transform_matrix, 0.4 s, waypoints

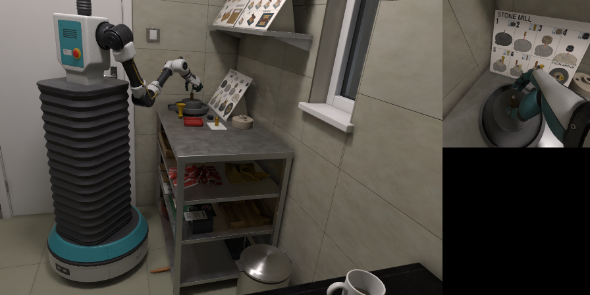R 579 -265 992, 40 35 -85, 67 -75 0, 49, tips 15 15 124, 24 79 126, 6 78 125, -10 40 66, -22 39 60. Base. Camera -1176 -1222 1390, 86 35 -36, 41 -91 8
matrix: 0.633 0.666 0.396 0.579 0.564 -0.746 0.353 -0.265 0.530 0.000 -0.848 0.992; gripper: 0.049; thumb: 0.015 0.015 0.124; index: 0.024 0.079 0.126; middle: 0.006 0.078 0.125; ring: -0.010 0.040 0.066; little: -0.022 0.039 0.060
base: 0.000 0.000 0.000

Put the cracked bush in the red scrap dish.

matrix: 0.633 0.666 0.396 0.579 0.565 -0.746 0.352 -0.265 0.530 0.001 -0.848 0.967; gripper: 0.022; thumb: 0.015 0.028 0.124; index: 0.024 0.064 0.126; middle: 0.006 0.065 0.125; little: -0.021 0.039 0.060
